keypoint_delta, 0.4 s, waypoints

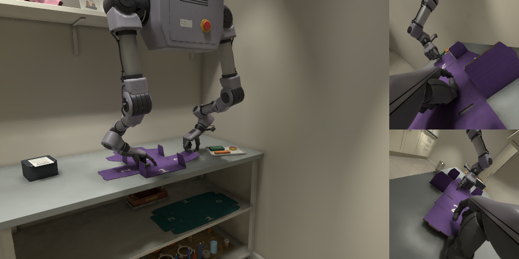R -23 437 1423, -10 99 -7, -80 -12 -59, 20, tips 15 21 110, 23 68 110, 5 44 74, -11 40 66, -27 38 60. L -259 468 1227, 17 98 12, -79 21 -57, 0, tips 33 -78 95, 27 -115 119, 5 -40 64, -11 -37 59, -27 -36 55. Base. Camera 461, 0 21 98, 100 0 0

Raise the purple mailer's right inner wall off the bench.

R483470486485499488512502508t501509496m500500499r500500499l500500500 L506505502491502494491503495t501500500i499512505m500500500r500500501l500500500 B500500500
